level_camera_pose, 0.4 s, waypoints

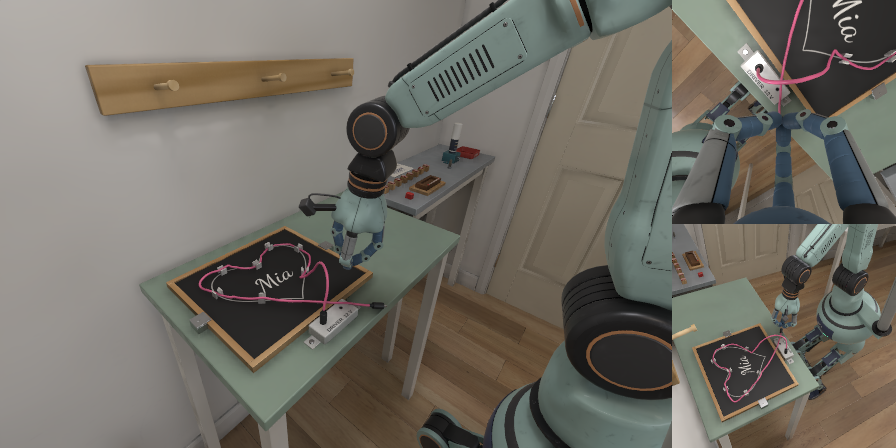R 36 353 479, -11 99 8, 31 -4 95, 1, tips 0 -11 142, 6 3 141, -7 3 141. Base. Camera 1271, 2 50 87, 100 -3 0
R509588370489599508531496595001t500500500i500500500m500500500 B500500500

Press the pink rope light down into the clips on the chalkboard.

R488585371495600494525507597022t500492504i510507505m491506505
